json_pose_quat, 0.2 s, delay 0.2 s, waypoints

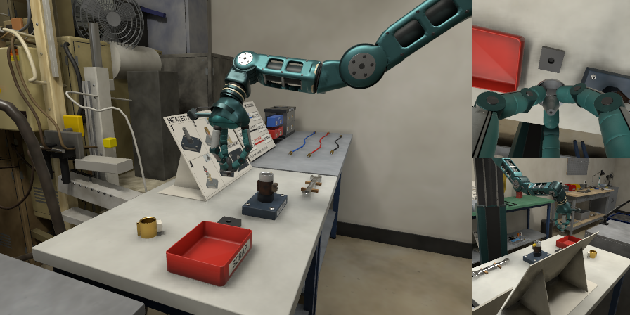R 569 267 176, 0 0 -100, 6 -100 0, 14, tips 0 -16 152, 13 8 151, -13 7 151. Base. Camera 47 780 369, 68 -70 -24, -72 -70 0
{"arm": {"position": [0.569, 0.267, 0.176], "rotation": [0.001, -1.000, -0.030, 0.001], "gripper": 0.014, "thumb": [0.000, -0.016, 0.152], "index": [0.013, 0.008, 0.151], "middle": [-0.013, 0.007, 0.151]}, "base": [0.000, 0.000, 0.000]}

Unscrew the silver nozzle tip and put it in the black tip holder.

{"arm": {"position": [0.569, 0.267, 0.164], "rotation": [0.002, -1.000, -0.031, 0.000], "gripper": 0.000, "thumb": [0.000, -0.006, 0.147], "index": [0.000, -0.003, 0.143], "middle": [-0.001, -0.003, 0.143]}, "base": [0.000, 0.000, -0.001]}
